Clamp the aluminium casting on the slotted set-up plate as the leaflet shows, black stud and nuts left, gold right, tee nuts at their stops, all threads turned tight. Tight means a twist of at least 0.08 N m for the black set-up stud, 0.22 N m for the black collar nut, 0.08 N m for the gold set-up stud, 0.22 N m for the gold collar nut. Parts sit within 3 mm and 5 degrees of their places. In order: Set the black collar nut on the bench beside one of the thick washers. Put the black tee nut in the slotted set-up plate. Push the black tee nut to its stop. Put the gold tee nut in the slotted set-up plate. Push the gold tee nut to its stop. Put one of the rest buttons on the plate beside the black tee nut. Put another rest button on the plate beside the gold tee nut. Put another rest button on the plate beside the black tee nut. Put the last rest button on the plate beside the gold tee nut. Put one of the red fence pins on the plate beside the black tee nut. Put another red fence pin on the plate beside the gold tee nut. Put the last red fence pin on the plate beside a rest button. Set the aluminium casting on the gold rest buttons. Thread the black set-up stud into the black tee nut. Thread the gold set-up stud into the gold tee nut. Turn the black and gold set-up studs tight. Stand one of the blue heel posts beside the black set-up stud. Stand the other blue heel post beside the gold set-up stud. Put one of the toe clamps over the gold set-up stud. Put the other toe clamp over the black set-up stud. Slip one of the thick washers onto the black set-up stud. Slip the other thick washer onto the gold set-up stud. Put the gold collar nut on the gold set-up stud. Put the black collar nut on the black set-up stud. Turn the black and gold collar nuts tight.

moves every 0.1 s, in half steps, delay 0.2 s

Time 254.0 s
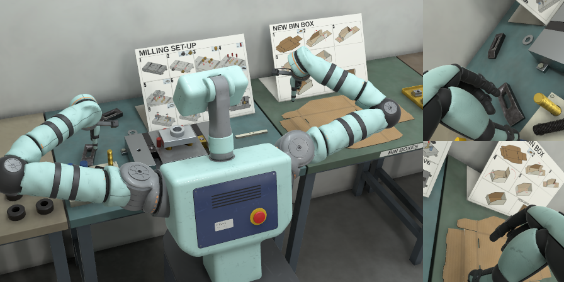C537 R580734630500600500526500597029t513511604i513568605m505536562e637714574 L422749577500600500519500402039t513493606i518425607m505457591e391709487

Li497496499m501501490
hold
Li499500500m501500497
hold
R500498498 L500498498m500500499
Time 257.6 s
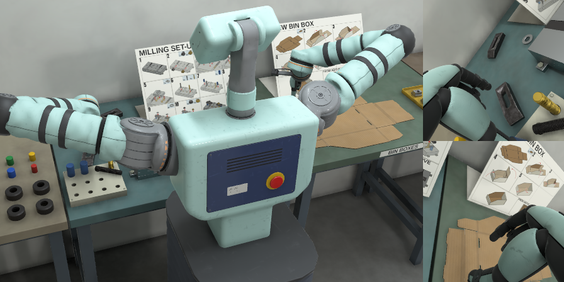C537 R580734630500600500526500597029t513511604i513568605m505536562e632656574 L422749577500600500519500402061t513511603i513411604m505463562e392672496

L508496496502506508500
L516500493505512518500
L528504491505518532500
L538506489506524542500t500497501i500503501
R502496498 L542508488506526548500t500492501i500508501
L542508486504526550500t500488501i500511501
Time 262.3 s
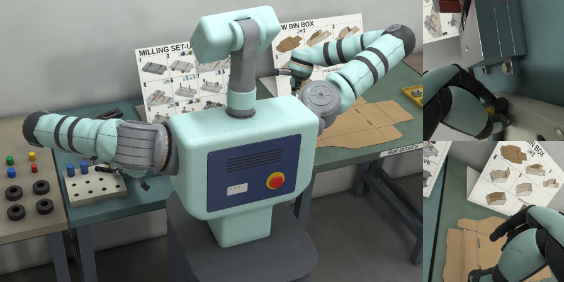C537 R580734630500600500526500597029t513511604i513568605m505536562e632656574 L437775573434574516476500403002t513471604i513450605m505463559e401701523

L500494498
L500478498
L500460498m500500498
L500444498
L500434498e490458494
L502430498502498498500m500499498e492452496
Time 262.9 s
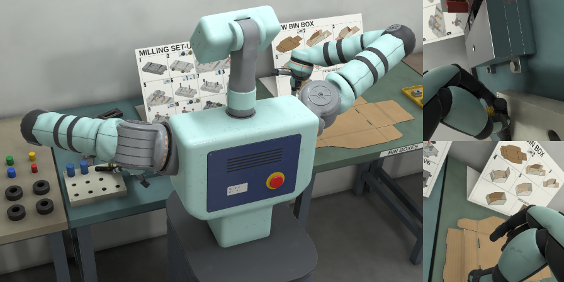C537 R580734630500600500526500597029t513511604i513568605m505536562e632656574 L437771573435574516476500403002t513471604i513450605m505463555e400699523

L500432498504498496500
L494434500510494488500
L488442500517490477500
L482458499521488467500
L480476499523486463500
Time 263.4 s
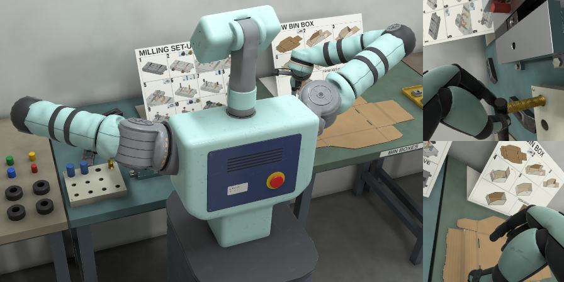C537 R580734630500600500526500597029t513511604i513568605m505536562e632656574 L437754573438577517478504402003t513471604i513450605m505462552e396687518

L480488499523482461500
L482494501522482459500e490494452
L482496501522482459500e492492456
L482494501520482459500
L480494499518482457500
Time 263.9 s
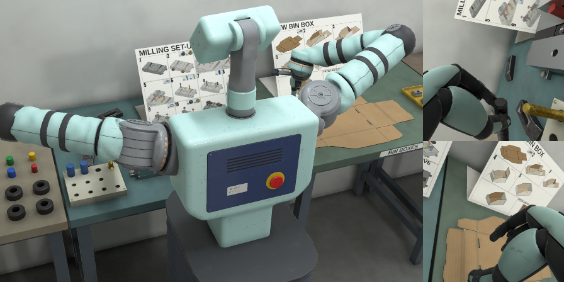C537 R580734630500600500526500597029t513511604i513568605m505536562e632656574 L433748573464589527499529404003t513471604i513450605m505462552e392682503

L480496499516482457500
L480496501514482457500
L482496501512480455500
L482496501510480456500
L482498501508482456500
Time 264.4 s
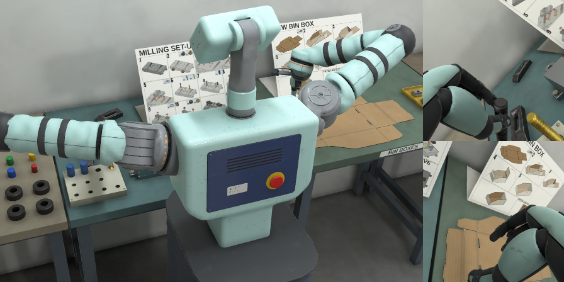C537 R580734630500600500526500597029t513511604i513568605m505536562e632656574 L429748574496592539529538412003t513471604i513450605m505462552e390680491

L480498501508482456500
L482498499506484456500
L482498499504484454500
L482504501504484454500
L482518501502486456500
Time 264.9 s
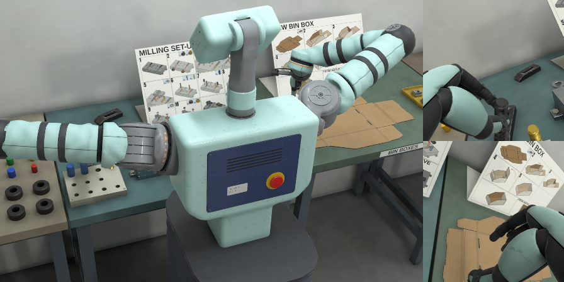C537 R580734630500600500526500597029t513511604i513568605m505536562e632656574 L425748575527584548558525423003t513471604i513450605m505462552e391680484

L484532501500488458500
L492538498501492474500e500542496
L498534498500496490500e500544492
L500522498
L500508498
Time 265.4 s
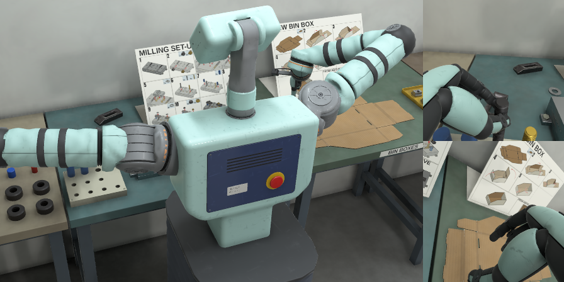C537 R580734630500600500526500597029t513511604i513568605m505536562e632656574 L421754576550568554572502431003t513471604i513450605m505462552e391685481

hold
hold
L502506498
L502514498498500502500
L500516498e502524500
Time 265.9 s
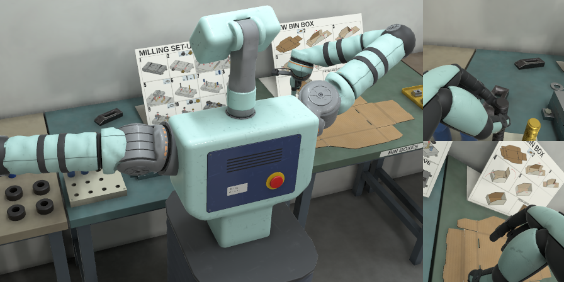C537 R580734630500600500526500597029t513511604i513568605m505536562e632656574 L421757576550568554573501431003t513471604i513450605m505462552e391689480

L500514498e502524496
L502514498e502522498
L502512498e502518498
L500512498e504522498
L500512498
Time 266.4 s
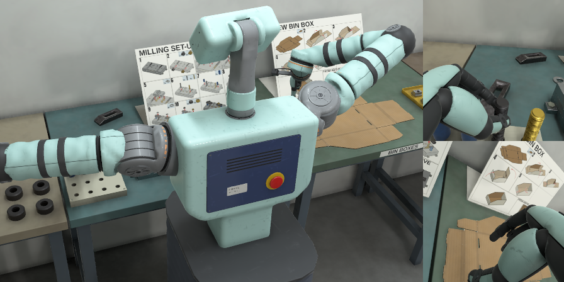C537 R580734630500600500526500597029t513511604i513568605m505536562e632656574 L421762576550568553573501431003t513471604i513450605m505462552e391694480

hold
L500500498
hold
hold
L500498498
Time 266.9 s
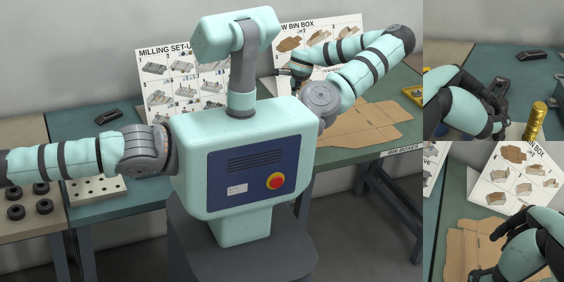C537 R580734630500600500526500597029t513511604i513568605m505536562e632656574 L421765576550568553573501431002t513471604i513450605m505462552e392697479

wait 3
Lt502488496i502511496
Lt500498499i500502499
Lt500501500i500499500
Lt500502500i500499500
Lt500502500i500498500
Lt500502500i500498500
Lt500503500i500498500
Lt500502500
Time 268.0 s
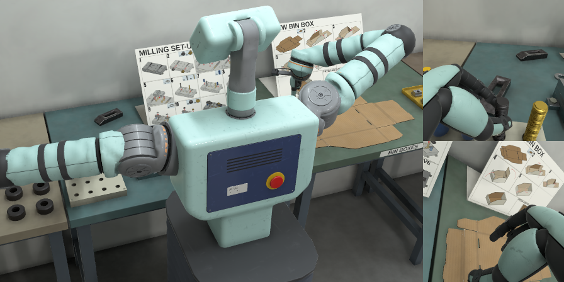C537 R580734630500600500526500597029t513511604i513568605m505536562e632656574 L421765576550569553573501431007t513474604i514447605m505462552e392697479

L502490500m500500502
L502476500t500501500i500499500m500501505
L500454498i499498500e500478490
L502426498498504506500m500500505e497452486
L502418500495510516500t500501500e496432496
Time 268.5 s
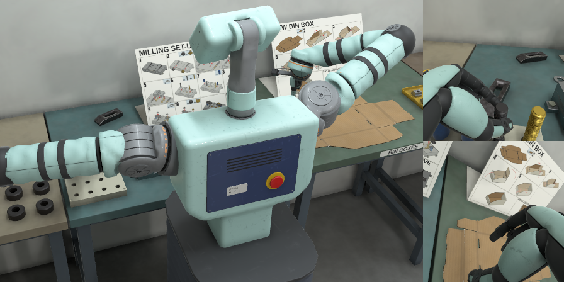C537 R580734630500600500526500597029t513511604i513568605m505536562e632656574 L421760576550569553573501431010t513477604i513445605m505463556e391694478

L504438502489518530500m500499503
L506466504484526543500m500500502
L506486504480530545500
L504498504478532545500m500500501
L506502504476534543500m500500501
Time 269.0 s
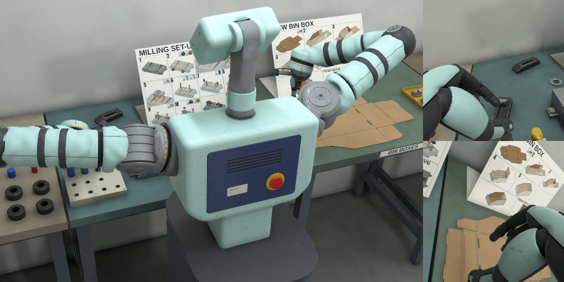C537 R580734630500600500526500597029t513511604i513568605m505536562e632657574 L421748577537585539560511421011t513477604i513443605m506463560e391682480

L506504502476534541500
L506504502473534537500m500500501
L504504502473532531500
L504502502481524523500
L502500502489514514500m500501501
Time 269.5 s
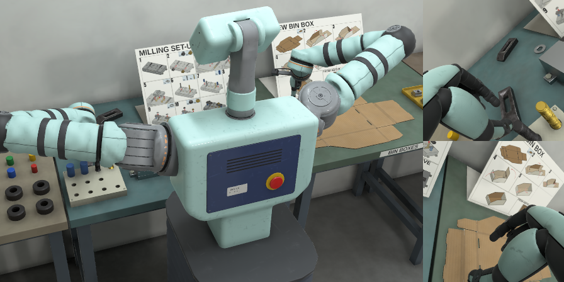C537 R580734630500600500526500597029t513511604i513568605m505536562e632657574 L422750577509599509528506404011t513477604i513443605m506463561e391679489

L502498500494506506500
L502498498498502502500
hold
hold
L500496498
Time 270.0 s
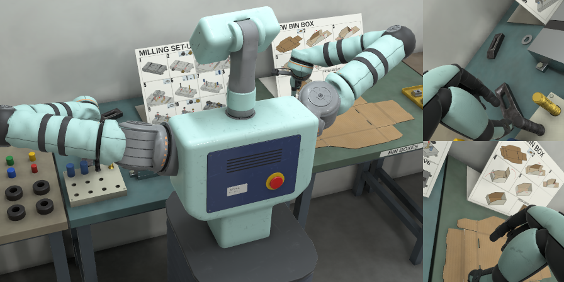C537 R580734630500600500526500597029t513511604i513568605m505536562e632657574 L422751577500600500518500402011t513477604i513443605m506464562e391678494

hold
Lt500501500i500499500
Lt500506502i500492502m499499506
Lt499517502i501482502m499495523
Lt500526500i503475500m497469539
Lt500527498i505479498m501449535
Li503486497m502458519
Li504492498m500475503
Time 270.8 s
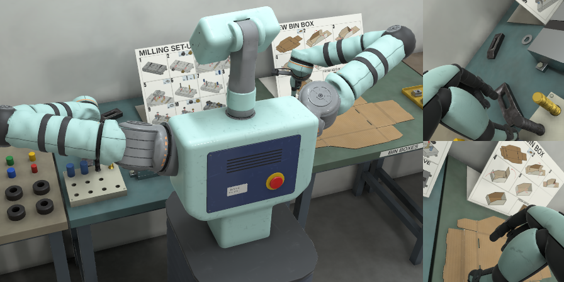C537 R580734630500600500526500597029t513511604i513568605m505536562e632657574 L422750577500600501518500402037t512492606i515426607m504459586e391678494

Lm500488500
Lm500493500
hold
Le502490510
Le503478514
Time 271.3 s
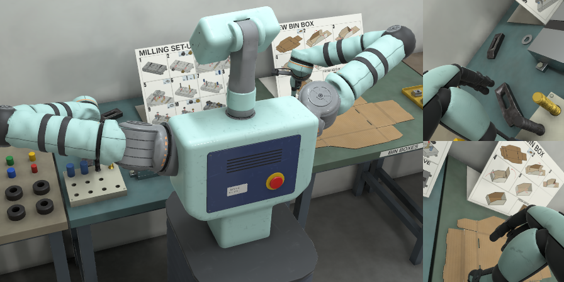C537 R580734630500600500526500597029t513511604i513568605m505536562e632657574 L422750577500600501518500402080t513510603i520411604m505411606e391678494

Re494492504 Le505472516
Le507470518
Le509470522
Le509468520
hold
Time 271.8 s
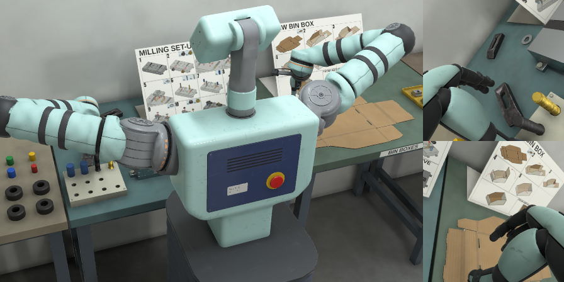C537 R580734630500600500526500597029t513511604i513568605m505536562e632655574 L422751577500600501518501402080t513511603i520411604m506410605e392672497

hold
hold
hold
R500496498
Re504510498 Le502498504
L502496498
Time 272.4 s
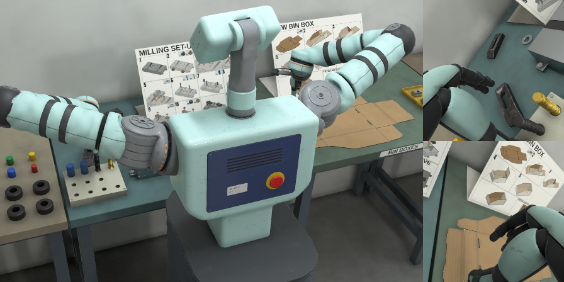C537 R580734630500600500526500597029t513511604i513568605m505536562e632655574 L422750577500600501518501402080t513511603i520411604m506410605e393668499

R502496498e508520494 Le500508496
Re510526492 L500494498e498512492
Re510532492 L500496498e498518492
R500494498e510534490 Le500518490
Re510540490 Le500520490
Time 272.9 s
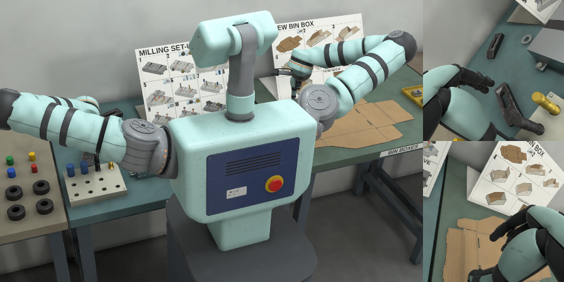C537 R580734630500600500526500597029t513511604i513568605m505536562e634660573 L422750577500600500518500402080t513511603i520411604m506410605e393669498

Re512546490 Le498524488
Re510548492 Le497526486
Re510552494 Le497530486
Re508554496 Le497534486
Re506554496 L500494498e497534486
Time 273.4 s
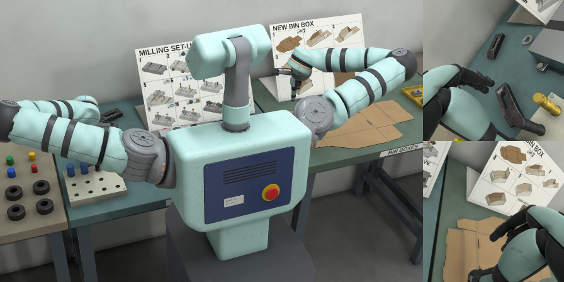C537 R580734630500600500526500597029t513511604i513568605m505536562e637671570 L422750577500600500518500402080t513511603i520411604m506410605e392675494

R500494498e504556500 Le500536488
Re504558502 Le498542488
Re502558504 Le498544490
Re500556506 Le498544492
R502498498e498554508 Le498546494
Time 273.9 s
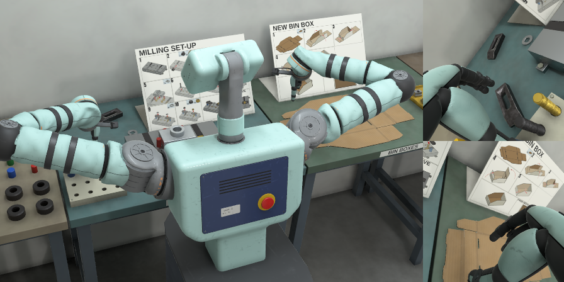C537 R580733630500600500526500597029t513511604i513568605m505536562e639687569 L422750577500600501518500402080t513511603i520411604m506410605e392685490

Re496552512 L500498498e498546496
Re497550514 Le498546498
Re495546514 Le498546500
R500498498e495542516 L502498498e498544502
Re495536514 Le498538504
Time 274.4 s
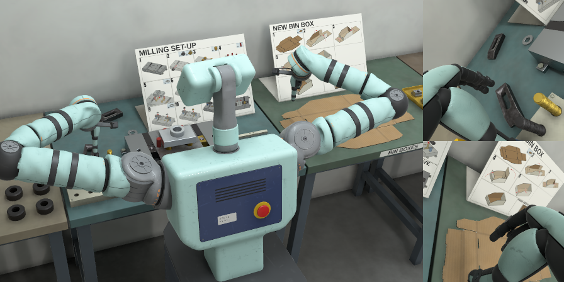C537 R580734630500600500526500597029t513511604i513568605m505536562e639703571 L421750577500600501518500402080t513511603i520411604m506410605e391698487

R500498498e494526512 L500500498e498528506
Re494520510 Le498522506
hold
R502502498e496508506 Le498510508
Re498504504
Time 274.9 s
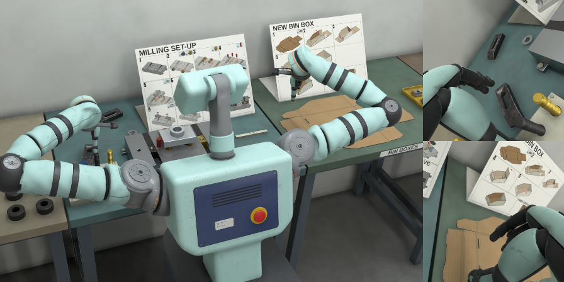C537 R580734630500600500526500597029t513511604i513568605m505536562e638712574 L422750577500600500518500402080t513511603i520411604m506410605e391708487

R500500498
hold
hold
hold
L502500498498500500500t500491501i500505501m500505500
L502502496t500485501i500510501m500510500
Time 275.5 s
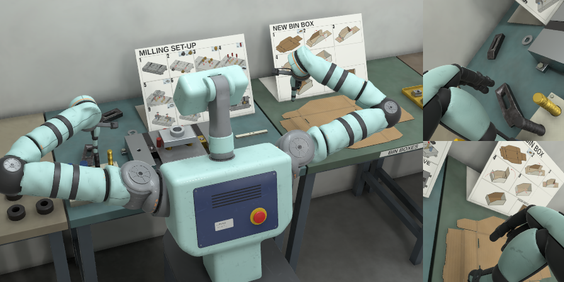C537 R580734630500600500526500597029t513511604i513568605m505536562e637713574 L422750577500600501518501402080t513511603i520411604m506410605e391709487

Lt500485501i500513501m500512500
Lt500488500i500512500m500512500
Lt500488500i500511500m500512500
Lt500487500i500511500m500512500
Lt500493500i500511500m500512500
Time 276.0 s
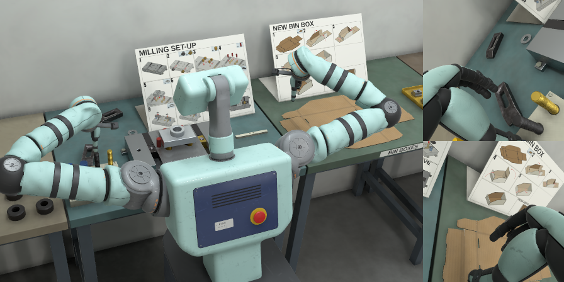C537 R580734630500600500526500597029t513511604i513568605m505536562e637713574 L422751577500600500518500402058t513495605i520424606m506423605e391709487

Lt500496500i500510500m500510500
Lt500497500i500506500m500505500
Li500503500m500504500
L500500498t500501500m500501500
L500510498t500496499i500503499m500504499
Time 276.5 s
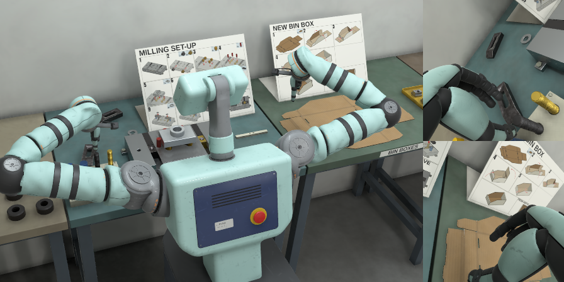C537 R580734630500600500526500597029t513511604i513568605m505536562e637713574 L422751577500600500518500402031t513484605i520440606m505439605e391709487

L500520496t500498500i500501500m500501500
L500532496500498500500t500496499i500502499m500502499
L500538498t500499500i500499500m500499500
L502534498
L502526498t500501501
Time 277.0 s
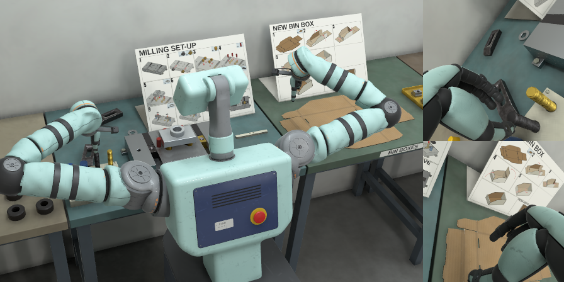C537 R580734630500600500526500597029t513511604i513568605m505536562e637713574 L422756576500600500519500402025t513480604i520442605m505442605e391710487

L500514498
hold
hold
Lt500496499i500502500m500502500
Lt500493499i500504500m500504500
